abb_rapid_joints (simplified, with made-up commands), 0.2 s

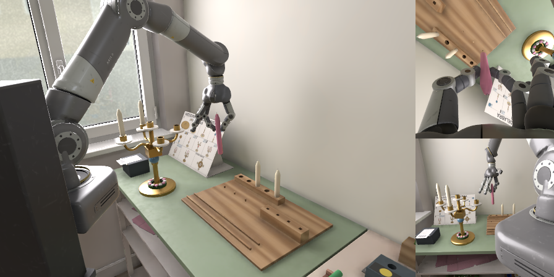R joints 29 34 -2 83 -19 73 -137, 595 -315 1075, 1 -1 -100, 8 100 0, 14, tips 0 -19 175, 30 99 175, 0 18 177, -30 106 172. Torso joints 810. Base. Camera -496 -482 1405, 93 18 -33, 18 -98 -5
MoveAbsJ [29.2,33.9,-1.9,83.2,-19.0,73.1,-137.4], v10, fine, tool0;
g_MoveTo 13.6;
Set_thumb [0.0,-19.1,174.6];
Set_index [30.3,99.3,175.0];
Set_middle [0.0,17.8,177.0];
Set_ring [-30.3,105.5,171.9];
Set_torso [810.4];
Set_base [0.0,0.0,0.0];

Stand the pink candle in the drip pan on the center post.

MoveAbsJ [25.3,30.2,-2.2,85.5,-19.3,75.5,-134.7], v300, fine, tool0;
g_MoveTo 0.0;
Set_thumb [0.0,8.9,160.1];
Set_index [30.3,99.2,175.1];
Set_middle [0.0,-26.1,151.0];
Set_ring [-30.3,108.3,170.0];
